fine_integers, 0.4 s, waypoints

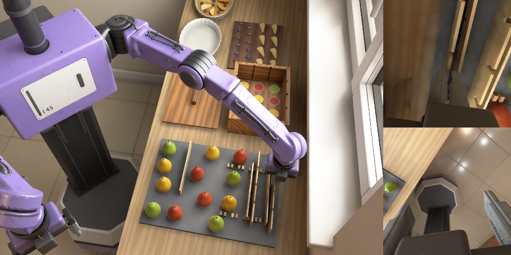R 553 -207 399, 0 0 -100, 0 -100 0, 94. L 648 427 83, -1 0 -100, -74 -68 1, 6. Base. Camera 929 -111 1205, -45 33 -83, 60 80 -1
55348,-20662,39928,31411,-2,-11,9400,64750,42739,8314,28734,-12607,-64,593,0,0,0

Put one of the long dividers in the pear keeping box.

55288,-20704,39950,31419,-6,-3,9400,64734,42700,6557,28747,-12609,-32,797,12,0,7
